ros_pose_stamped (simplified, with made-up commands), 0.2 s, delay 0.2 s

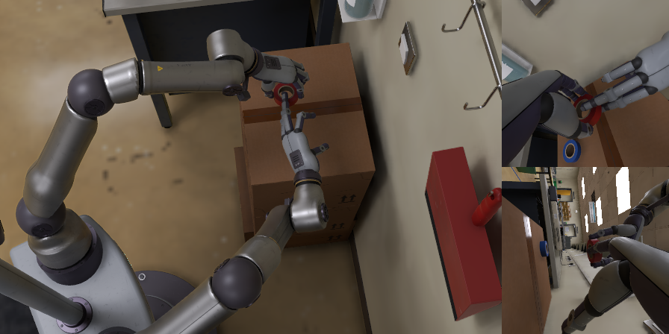R 691 120 952, 74 50 -44, -26 83 50, 106, tips 17 -12 136, 30 133 129, 5 159 122, -14 75 133. L 654 213 1007, 0 0 -100, -97 25 0, 53, tips 9 -34 138, 27 -104 139, 5 -103 139, -18 -116 134. Camera 282 -422 2342, 15 34 -93, 89 -46 -2
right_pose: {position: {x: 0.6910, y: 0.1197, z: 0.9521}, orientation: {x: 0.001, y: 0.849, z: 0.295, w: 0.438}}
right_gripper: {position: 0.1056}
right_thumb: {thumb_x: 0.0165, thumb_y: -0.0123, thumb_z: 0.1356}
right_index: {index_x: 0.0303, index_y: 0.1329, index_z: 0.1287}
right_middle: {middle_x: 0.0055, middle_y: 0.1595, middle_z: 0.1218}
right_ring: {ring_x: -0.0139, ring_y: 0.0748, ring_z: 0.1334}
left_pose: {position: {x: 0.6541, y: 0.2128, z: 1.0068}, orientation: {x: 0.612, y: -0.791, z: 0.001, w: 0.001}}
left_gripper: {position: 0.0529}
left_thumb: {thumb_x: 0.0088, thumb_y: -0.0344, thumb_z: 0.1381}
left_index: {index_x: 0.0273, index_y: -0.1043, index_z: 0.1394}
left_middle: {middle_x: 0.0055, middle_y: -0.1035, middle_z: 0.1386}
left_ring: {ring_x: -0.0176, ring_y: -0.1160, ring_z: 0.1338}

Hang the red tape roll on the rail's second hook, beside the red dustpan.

right_pose: {position: {x: 0.6907, y: 0.1198, z: 0.9531}, orientation: {x: 0.003, y: 0.849, z: 0.299, w: 0.437}}
right_thumb: {thumb_x: 0.0164, thumb_y: -0.0121, thumb_z: 0.1357}
right_index: {index_x: 0.0292, index_y: 0.1259, index_z: 0.1329}
right_middle: {middle_x: 0.0055, middle_y: 0.1421, middle_z: 0.1333}
right_ring: {ring_x: -0.0140, ring_y: 0.0746, ring_z: 0.1334}
left_pose: {position: {x: 0.6541, y: 0.2126, z: 1.0052}, orientation: {x: 0.612, y: -0.791, z: 0.000, w: 0.000}}
left_gripper: {position: 0.0381}
left_thumb: {thumb_x: 0.0124, thumb_y: -0.0632, thumb_z: 0.1288}
left_index: {index_x: 0.0265, index_y: -0.0968, index_z: 0.1405}
left_middle: {middle_x: 0.0055, middle_y: -0.0822, middle_z: 0.1360}
